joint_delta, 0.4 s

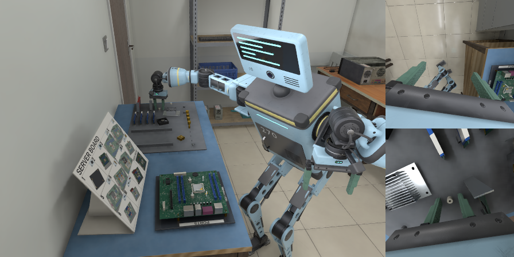R joints 112 95 -83 55 -87 87 -85, 294 -806 23, 0 0 -100, 71 -70 0, 39. L joints 152 75 -87 118 113 -114 93, 380 379 225, -1 0 -100, 71 -71 -1, 110. Torso joints 326. Base. Camera 1043 647 751, -50 -72 -48, -82 58 -1

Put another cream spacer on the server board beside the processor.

R500500500500500500500461 B500500500
